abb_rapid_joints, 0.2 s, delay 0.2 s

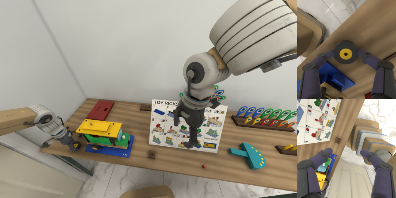R joints 132 21 -99 128 -70 33 16, 273 -147 1095, 0 0 -100, -100 -8 0, 61, tips 0 -39 146, 0 39 147. L joints 85 39 -125 68 -52 9 -20, 431 412 790, 1 0 -100, 80 60 1, 48, tips 0 31 145, 0 -33 146. Torso joints 537. Base. Head -7 41. Camera 103 -9 1414, 75 -9 -66, -12 -99 0
T_ROB_R: MoveAbsJ [131.8,20.6,-98.9,128.2,-69.7,33.3,15.7], vmax, fine, tool0;
T_ROB_R: g_MoveTo 61.2;
T_ROB_R: Set_thumb [0.0,-39.1,146.0];
T_ROB_R: Set_index [0.0,38.7,146.7];
T_ROB_L: MoveAbsJ [85.4,39.3,-125.2,67.8,-51.6,9.2,-19.6], vmax, fine, tool0;
T_ROB_L: g_MoveTo 47.9;
T_ROB_L: Set_thumb [0.0,31.5,145.2];
T_ROB_L: Set_index [0.0,-33.0,145.9];
Set_torso [536.9];
Set_base [0.0,0.0,0.0];
Set_head [-7.2,41.0];

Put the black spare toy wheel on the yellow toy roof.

T_ROB_R: MoveAbsJ [131.8,20.7,-98.9,128.2,-69.7,33.3,15.7], vmax, fine, tool0;
T_ROB_R: g_MoveTo 61.5;
T_ROB_R: Set_thumb [0.0,-39.2,146.3];
T_ROB_R: Set_index [0.0,38.9,147.0];
T_ROB_L: MoveAbsJ [98.0,43.3,-121.8,80.3,-63.8,9.2,-15.2], vmax, fine, tool0;
T_ROB_L: g_MoveTo 33.4;
T_ROB_L: Set_thumb [0.0,-3.3,131.2];
T_ROB_L: Set_index [0.0,17.9,120.9];
Set_head [-7.3,41.0];
